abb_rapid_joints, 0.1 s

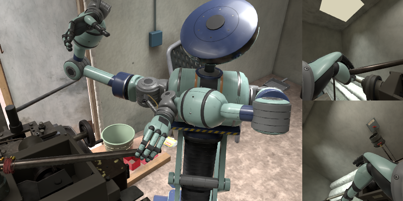R joints 83 106 6 123 -72 92 -64, 229 -387 1439, 79 56 -25, 57 -82 -4, 96, tips 15 -12 123, 21 106 124, 4 106 125, -13 107 122. L joints 115 -7 -91 116 33 -107 138, 437 -194 1177, 65 -43 -62, -75 -27 -60, 11, tips 14 -42 123, 21 -70 125, 4 -66 123, -13 -64 120. Torso joints 370. Camera 1049 -58 1743, -84 -14 -53, -16 99 -1
T_ROB_R: MoveAbsJ [83.0,106.2,6.1,122.6,-72.4,92.1,-63.5], vmax, fine, tool0;
T_ROB_R: g_MoveTo 96.0;
T_ROB_R: Set_thumb [14.9,-12.0,123.1];
T_ROB_R: Set_index [21.1,105.6,124.2];
T_ROB_R: Set_middle [3.9,106.3,125.3];
T_ROB_R: Set_ring [-12.6,106.7,121.6];
T_ROB_L: MoveAbsJ [115.0,-7.0,-91.4,116.4,33.0,-107.1,138.1], vmax, fine, tool0;
T_ROB_L: g_MoveTo 10.8;
T_ROB_L: Set_thumb [13.8,-42.3,123.2];
T_ROB_L: Set_index [20.6,-70.4,125.3];
T_ROB_L: Set_middle [4.0,-65.8,123.2];
T_ROB_L: Set_ring [-12.6,-63.7,120.4];
Set_torso [370.3];

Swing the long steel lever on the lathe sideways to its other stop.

T_ROB_R: MoveAbsJ [83.5,106.4,6.3,122.5,-71.8,92.5,-63.6], vmax, fine, tool0;
T_ROB_L: MoveAbsJ [116.2,-8.5,-90.3,116.8,34.8,-109.2,138.9], vmax, fine, tool0;
T_ROB_L: g_MoveTo 0.0;
T_ROB_L: Set_thumb [18.8,-65.3,113.2];
T_ROB_L: Set_index [20.7,-54.6,121.2];
T_ROB_L: Set_middle [4.1,-65.3,123.0];
T_ROB_L: Set_ring [-12.7,-63.5,120.4];
